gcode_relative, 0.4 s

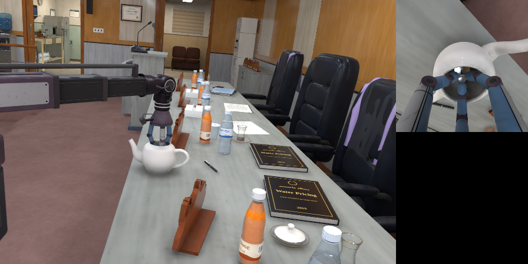R 514 -547 104, 0 0 -100, 98 18 0, 14, tips 0 -15 147, 14 8 146, -13 7 147. Camera -800 -568 547, 96 -9 -27, -7 -99 9

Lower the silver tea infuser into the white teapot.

G91 G1 X0.1 Y0.2 Z2.8 A0.0 B0.0 C0.0 S17.7
M100 (thumb) 0.0 -1.5 -0.9
M100 (index) 2.3 1.4 0.1
M100 (middle) -1.6 1.4 0.3
